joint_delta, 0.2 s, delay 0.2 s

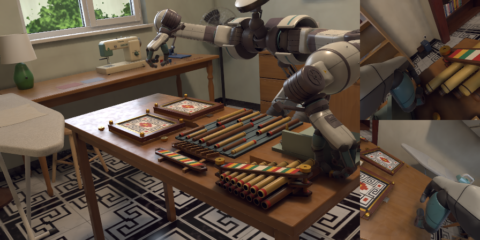R joints 150 63 -93 129 74 -81 67, 663 -215 977, 1 0 -100, 100 0 1, 10, tips 24 37 133, 26 80 135, 9 54 93. L joints 135 68 -104 61 59 -80 86, 784 842 802, 1 0 -100, -5 -100 0, 1, tips 24 -42 133, 27 -73 135, 8 -54 88. Torso joints 237. Base. Camera 1543 1336 1265, -50 -81 -31, -82 56 -10

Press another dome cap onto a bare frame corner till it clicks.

R497501498502497502501500t500499500i500500500m500500500 L540508495522498472480499t500498499i501504499m500500494 T503
